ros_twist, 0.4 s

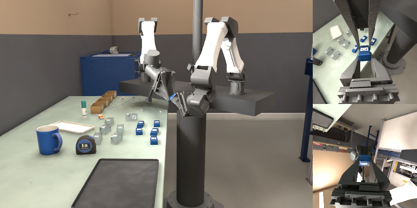R 374 149 168, 23 90 -37, -97 21 -9, 29. L 381 184 173, -15 -86 -48, -97 22 -10, 29. Camera 1265 873 428, -72 -65 -24, -67 74 -2

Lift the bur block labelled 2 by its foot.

right_twist: {linear: {x: 0.003, y: 0.002, z: 0.003}, angular: {x: 0.00, y: -0.01, z: -0.01}}
right_gripper: {position: 0.051}
left_twist: {linear: {x: 0.000, y: 0.000, z: 0.000}, angular: {x: 0.00, y: 0.00, z: 0.00}}
left_gripper: {position: 0.019}
